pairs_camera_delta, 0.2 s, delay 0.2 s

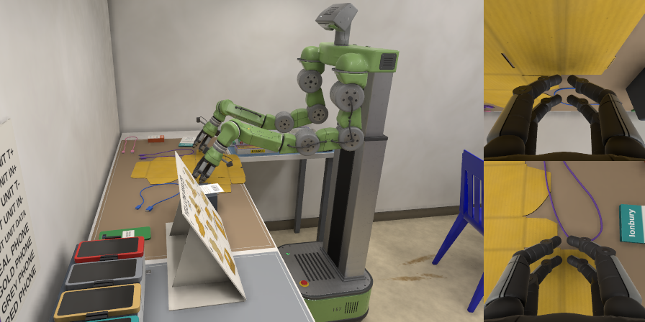R -230 -74 1930, -58 78 23, -11 -36 93, 7, tips 18 -12 146, 18 12 147, -18 12 147, -18 -12 147. L -185 69 1559, -58 78 23, 11 35 -93, 8, tips 18 12 147, 18 -12 146, -18 -11 146, -18 12 146. Base. Camera 1464, 3 -93 -35

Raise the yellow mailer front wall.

R: position x=+1 y=+22 z=+9 rotation rx=+0.1 ry=-0.1 rz=+0.3 grip=+1 index index_x=+0 index_y=+1 index_z=-1 middle middle_x=+0 middle_y=+1 middle_z=-1 ring ring_x=+0 ring_y=+0 ring_z=-1 | L: position x=+0 y=+21 z=+8 rotation rx=-0.1 ry=-0.1 rz=+0.4 grip=+1 index index_x=+0 index_y=+0 index_z=+0 middle middle_x=+0 middle_y=+0 middle_z=+0 ring ring_x=+0 ring_y=+0 ring_z=+0 | base forward=+0 left=+0 turn_left=+0.0
